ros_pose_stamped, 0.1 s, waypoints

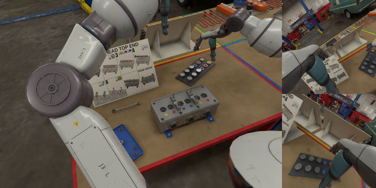R 868 -344 155, -5 10 -99, 98 18 -3, 119, tips 21 -14 152, 30 130 154, 6 130 155. L 805 -16 437, 0 0 -100, -100 0 0, 119, tips 22 14 152, 30 -130 154, 6 -130 154. Base. Camera 169 248 752, 66 -16 -73, -32 -94 -9
right_pose: {position: {x: 0.8685, y: -0.3437, z: 0.1548}, orientation: {x: -0.639, y: -0.767, z: -0.025, w: 0.050}}
right_gripper: {position: 0.1190}
right_thumb: {thumb_x: 0.0213, thumb_y: -0.0136, thumb_z: 0.1519}
right_index: {index_x: 0.0300, index_y: 0.1296, index_z: 0.1536}
right_middle: {middle_x: 0.0057, middle_y: 0.1303, middle_z: 0.1545}
left_pose: {position: {x: 0.8045, y: -0.0164, z: 0.4372}, orientation: {x: 0.707, y: -0.707, z: -0.001, w: 0.000}}
left_gripper: {position: 0.1190}
left_thumb: {thumb_x: 0.0215, thumb_y: 0.0136, thumb_z: 0.1519}
left_index: {index_x: 0.0299, index_y: -0.1296, index_z: 0.1536}
left_middle: {middle_x: 0.0058, middle_y: -0.1302, middle_z: 0.1545}
base: {forward: 0.0000, left: 0.0000, turn_left: 0.000}

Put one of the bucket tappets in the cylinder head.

right_pose: {position: {x: 0.8829, y: -0.3287, z: 0.1590}, orientation: {x: -0.638, y: -0.770, z: -0.011, w: 0.024}}
right_thumb: {thumb_x: 0.0212, thumb_y: -0.0135, thumb_z: 0.1519}
left_pose: {position: {x: 0.8044, y: -0.0164, z: 0.4378}, orientation: {x: 0.707, y: -0.707, z: 0.000, w: 0.000}}
base: {forward: 0.0001, left: 0.0003, turn_left: 0.000}
